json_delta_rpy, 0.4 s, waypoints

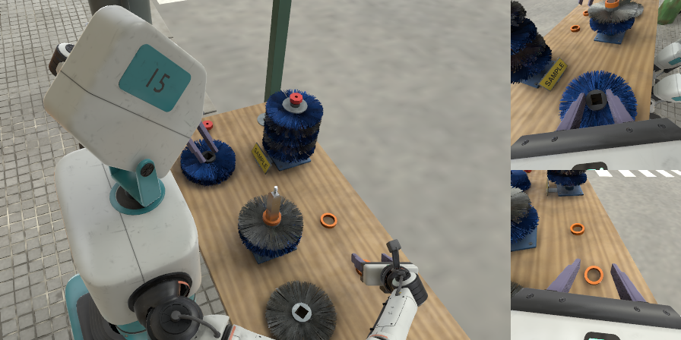R 623 -161 58, 30 64 -71, 91 -42 0, 75. L 364 396 61, 30 -64 -71, -91 -42 0, 51. Base. Camera 15 -522 1078, 34 58 -74, 89 -45 6

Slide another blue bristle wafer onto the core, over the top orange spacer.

{"right": {"position": {"x": -0.2, "y": 0.0, "z": 0.3}, "rotation": {"roll": -0.1, "pitch": -0.1, "yaw": -0.1}}, "left": {"position": {"x": 9.0, "y": -63.3, "z": 122.0}, "rotation": {"roll": 0.0, "pitch": -0.1, "yaw": -5.8}, "grip": 0.32}}
